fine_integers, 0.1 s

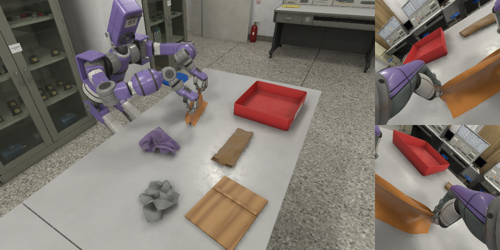R 656 -96 883, 0 0 -100, 96 29 0, 0, tips 16 34 124, 21 50 125, 4 49 126, -13 47 121. L 595 107 883, 0 0 -100, -96 -29 0, 0, tips 14 -39 125, 22 -50 126, 5 -49 125, -13 -47 121. Base. Camera 1211 -986 1543, -44 68 -59, 85 52 -4
65631,-9559,88345,-18747,-25205,9,38,1591,3400,12432,2061,4958,12537,385,4918,12555,-1253,4658,12117,59502,10723,88343,25177,-18778,34,0,1446,-3858,12459,2160,-5017,12552,498,-4947,12534,-1280,-4718,12121,0,0,0

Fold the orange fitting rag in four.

67491,-8179,90045,-17304,-26252,-120,31,1814,5941,11419,1899,3251,11749,471,4093,12120,-1248,4729,12154,59110,11303,90043,26203,-17321,34,0,1781,-6519,11300,1911,-3298,11723,502,-4227,12176,-1276,-4742,12159,-1,3,0
